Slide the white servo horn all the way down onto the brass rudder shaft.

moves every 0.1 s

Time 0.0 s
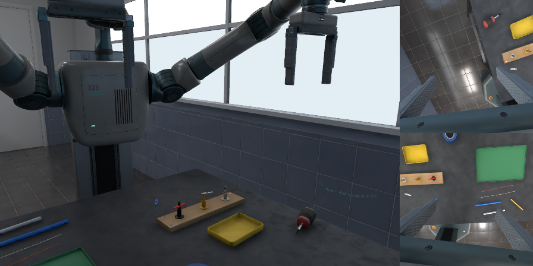C512 R447511396500600500412500452128e364459407 L572512454500600500412500452128e555462536

R498499501 L498499501
L495501501
L489505500500501500500
L480511500
L470517499500502500487
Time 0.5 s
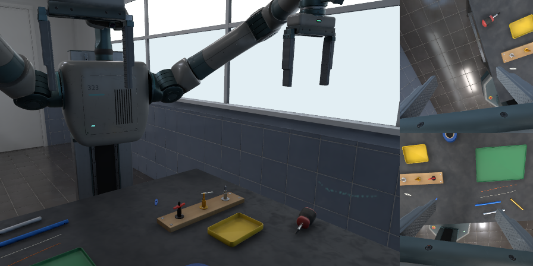C512 R447511396500600500412500452128e364459407 L570513454500600500412500453128e555462537

L459524498500502500500
L450531498500503500486e502502501
L443536497500503500500e501502499
L440540498500503500487e505509495
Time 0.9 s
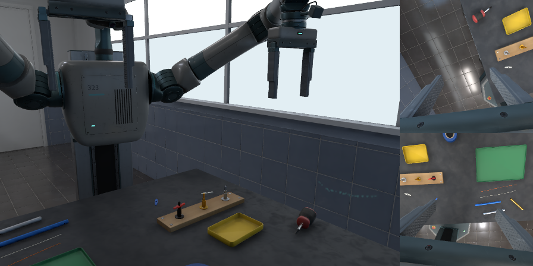C512 R447511396500600500412500452128e364459407 L557522453501600500411501455101e556463538

L439542498500503501500e507515490
L439543498500503501487
L441545498500503501500
L442546498499503501486
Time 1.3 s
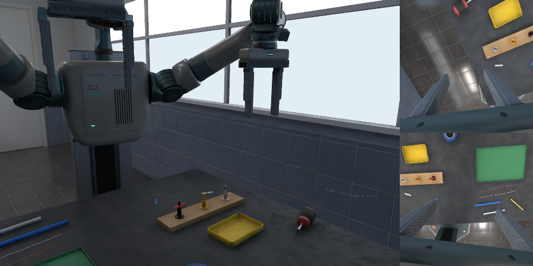C512 R447511396500600500412500452128e364459407 L539535452501600500409501458075e558466535

L443548498
L444549498499503501487e496506472
L446551498500503501500
L449553498500503501500
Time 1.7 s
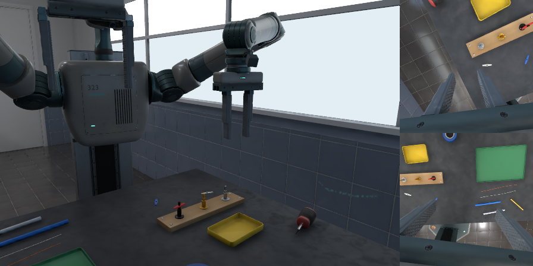C512 R447511396500600500412500452128e364459407 L522550451501600500408501460048e557468528

L453556499500503501500
L457559499
L465557500500503501500e495518463
L473552500
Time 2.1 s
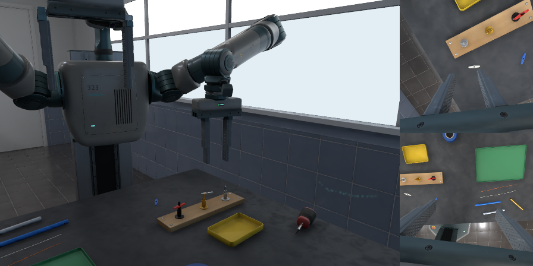C512 R447511396500600500412500452128e364459407 L511565451500600500407501462048e555472516

L482542501499503500500
L488533501499503500500
L493524501
L496517501
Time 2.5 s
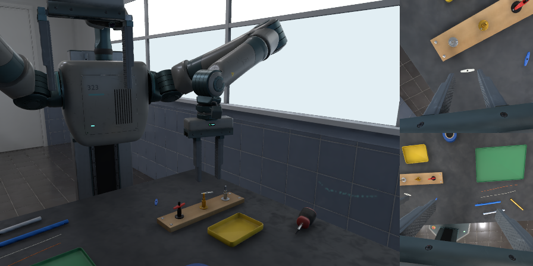C512 R447511396500600500412500452128e364459407 L505580451500600500406501465048e554477510

L498511500500502500500
hold
L500502501500501500500
L500500501
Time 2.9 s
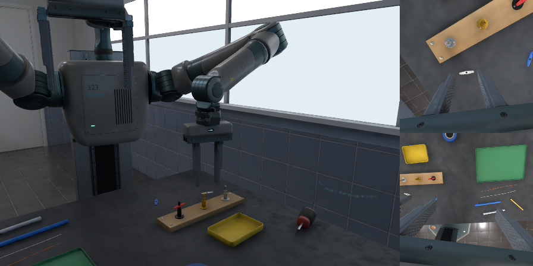C512 R447511396500600500412500452128e364459407 L504583450500600500406500467048e555478508

hold
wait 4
L499498501
hold
hold
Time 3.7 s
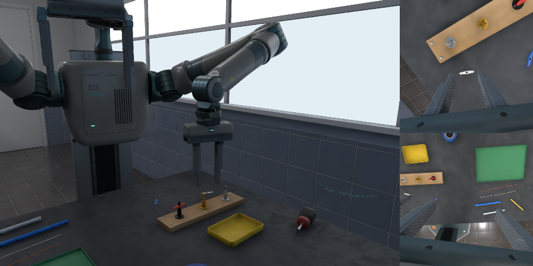C512 R447511396500600500412500452128e364459407 L505582451500600500406500467048e555479509

hold
L499500501
L499504501
L498510501
L498514501
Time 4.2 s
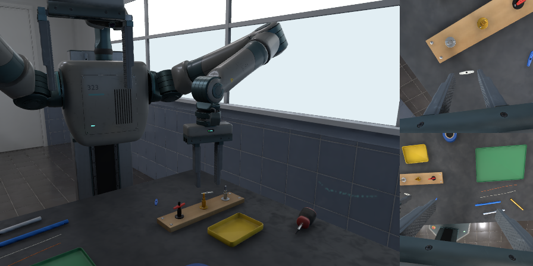C512 R447511396500600500412500452128e364459407 L504583451500600500406500467048e555479508

L498516501e504516494
L499515501e506519496
L499512501499499500495e507520498
L500509501
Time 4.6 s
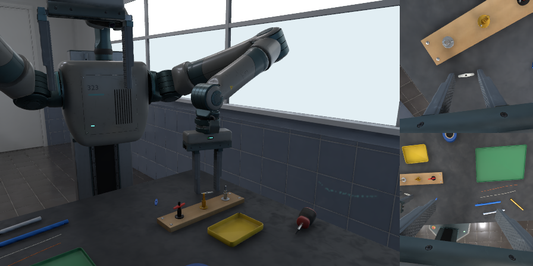C512 R447511396500600500412500452128e364459407 L504588451500600500406500467048e556484507

L500506501
L499504501500500500500
hold
L499501500
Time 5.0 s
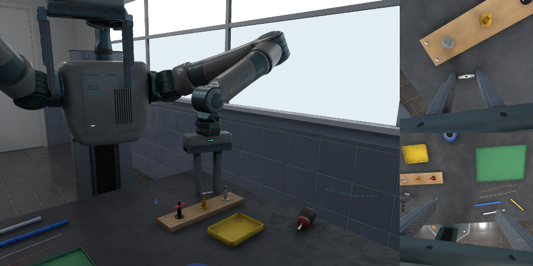C512 R447511396500600500412500452128e364459407 L504590451500600500406500466043e557486507

hold
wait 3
L499501501500500500483
hold
hold
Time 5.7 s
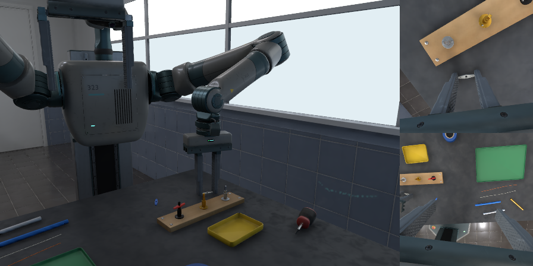C512 R447511396500600500412500452128e364459407 L504590451500600500406500466035e557486507

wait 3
L499498500
L499494500
L499487499500502500500
L499479497500506500500
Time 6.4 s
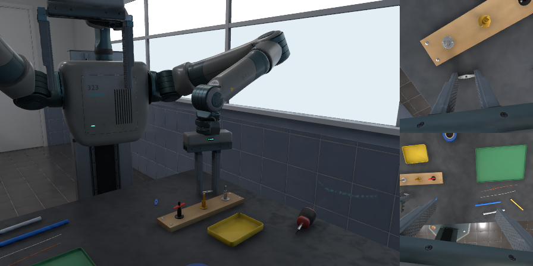C512 R447511396500600500412500452128e364459407 L504588450500600500406500467034e557485507

R499499501 L498470491500511500500
L497463481500516500500
L496461468500520500500
L494464455500522500500e481490474
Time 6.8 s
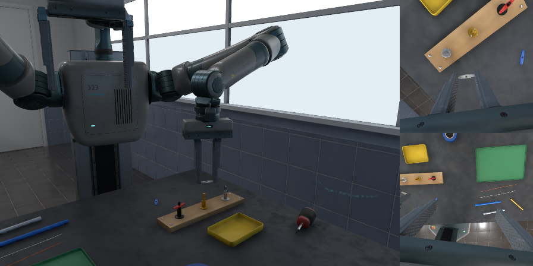C512 R447511396500600500412500452128e364459407 L504578444500600500401500483034e555482507

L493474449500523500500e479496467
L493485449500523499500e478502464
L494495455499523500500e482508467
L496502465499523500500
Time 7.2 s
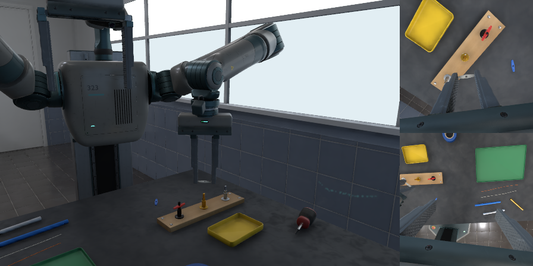C512 R447511395500600500412500452128e364459407 L502573429500600501400500507034e549481497

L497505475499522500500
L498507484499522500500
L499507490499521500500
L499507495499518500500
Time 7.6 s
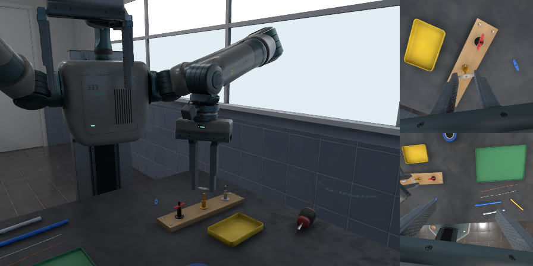C512 R447511396500600500412500452128e364459407 L501575424500600500405500530034e547484492

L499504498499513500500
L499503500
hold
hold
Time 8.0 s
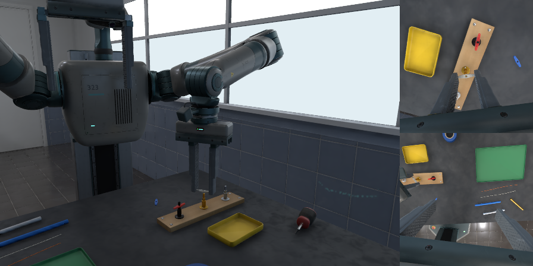C512 R447511396500600500412500452128e364459407 L501576423500600500407500538034e547486492

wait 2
L501500501
L502501501
hold
L501501501
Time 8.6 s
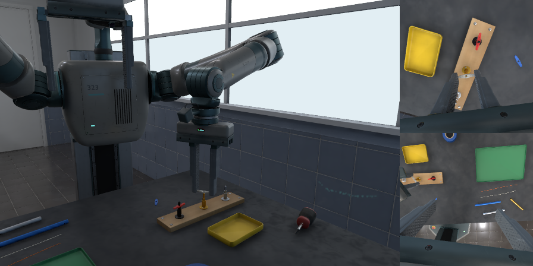C512 R447511396500600500412500452128e364459407 L502577423500600500407500538034e548487492

L500501501
L499501501
L499502501
L499502501
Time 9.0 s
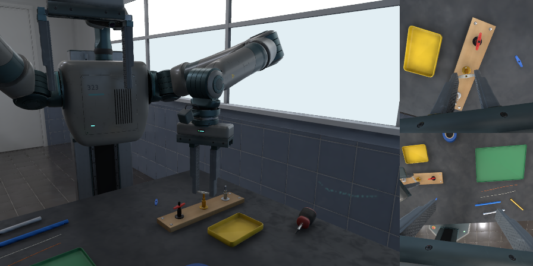C512 R447511396500600500412500452128e364459407 L502577423500600500407500538034e548487492

L500502501
L500502501
hold
hold
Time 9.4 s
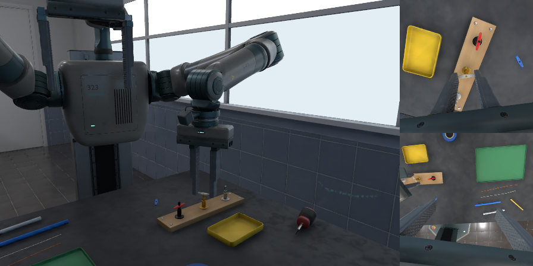C512 R447511396500600500412500452128e364459407 L502578423500600500407500538034e548487492

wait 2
L500501500
L500502500
L500504501
L500505501
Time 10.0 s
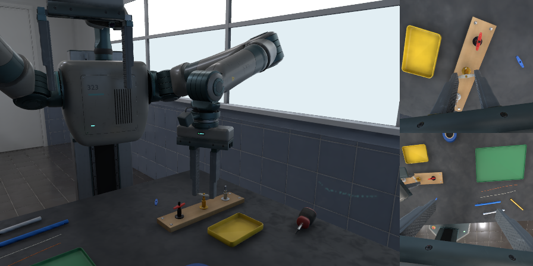C512 R447511396500600500412500452128e364459407 L502579423499600500407500538034e548488491

L500505501500500499500
L500504501
L500503501
L500503500
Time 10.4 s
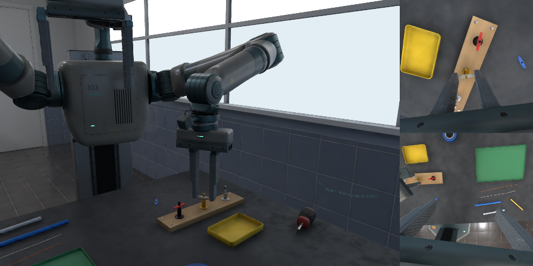C512 R447511396500600500412500452128e364459407 L502581423500600500407500538034e548489491

hold
hold
hold
hold
L500501501500500500515
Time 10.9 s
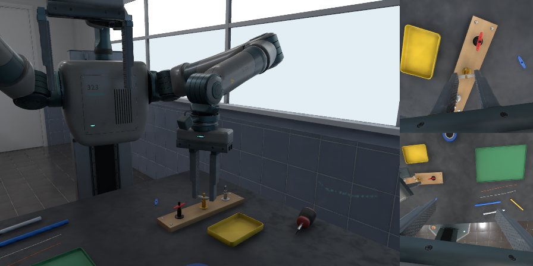C512 R447511396500600500412500452128e364459407 L502581423500600500407500538034e548489491

hold
hold
hold
L499494501
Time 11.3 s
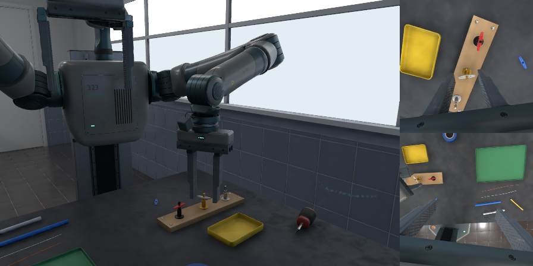C512 R447511395500600500412500452128e364459407 L502581423500600500407500538049e548489491

L499488501
L499478500e497489502
L499466501e496482505
L499457501e495478506
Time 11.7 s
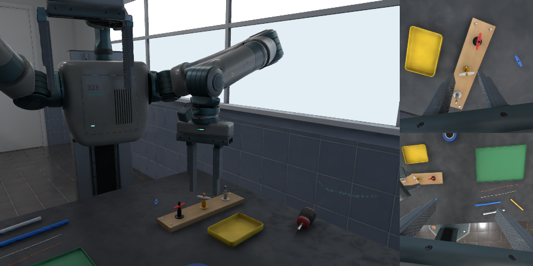C512 R447511395500600500412500452128e364459407 L502575423500600500407500538049e547486492

L499452501e495477507
L499456501e496480507
L500464501
L500475501
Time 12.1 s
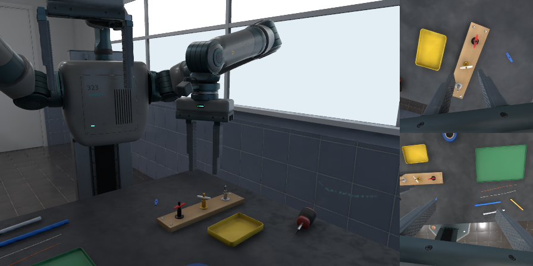C512 R447511396500600500412500452128e364459407 L502562423500600500407500538049e546479494

L500486501
hold
hold
L499498501
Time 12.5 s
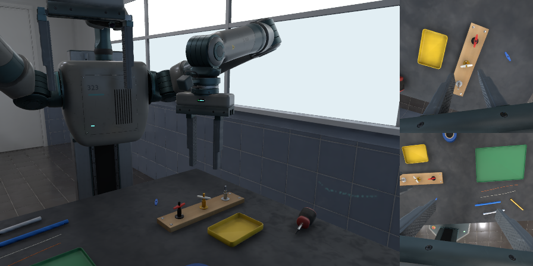C512 R447511395500600500412500452128e364459407 L502560423500600500407500538049e546478495

hold
hold
hold
hold
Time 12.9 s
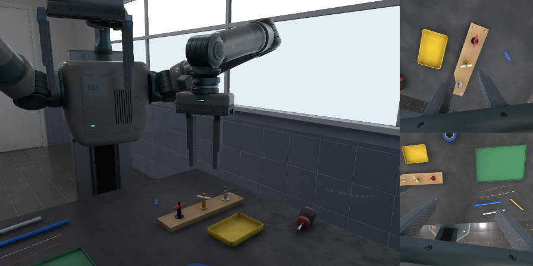C512 R447511396500600500412500452128e364459407 L502560423500600500407500538049e546478495

hold
hold
hold
hold
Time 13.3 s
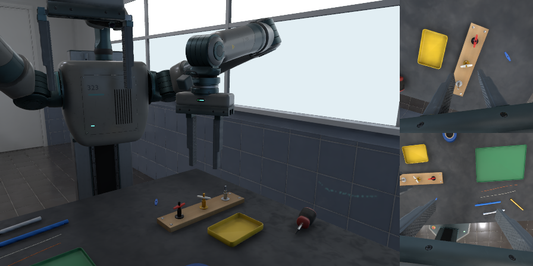C512 R447511396500600500412500452128e364459407 L502560423500600500407500538049e546478495

done
